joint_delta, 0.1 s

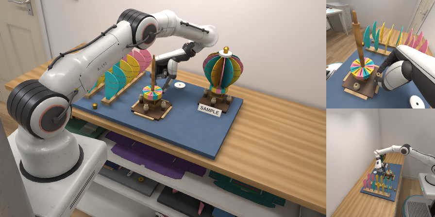R joints 23 65 49 -13 124 -142, 616 -137 940, -45 7 -89, 16 99 0, 5, tips 21 47 176, 23 81 178, 9 64 89, -14 60 80, -31 59 72. Torso joints 589. Base. Camera -405 -441 1613, 78 21 -59, 30 -95 5

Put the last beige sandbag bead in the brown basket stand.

R502488526511482503495t500510497i501491497m500499500r500500500l501500500 B500500500
